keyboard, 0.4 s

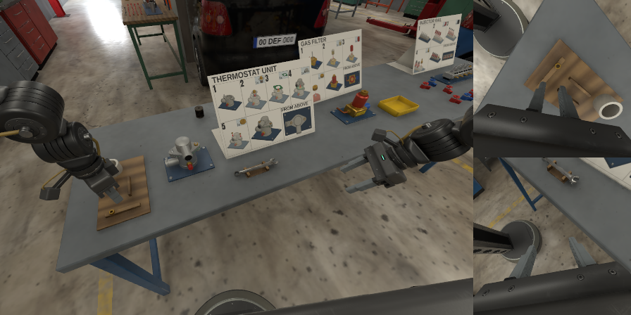R 329 456 326, -57 82 9, 15 0 99, 64. L -348 472 280, 0 100 0, -76 0 64, 26. Base. Head -7 48. Camera 1431, 0 74 67, 100 0 0

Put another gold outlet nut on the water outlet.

L> a23 f11 s21 q3
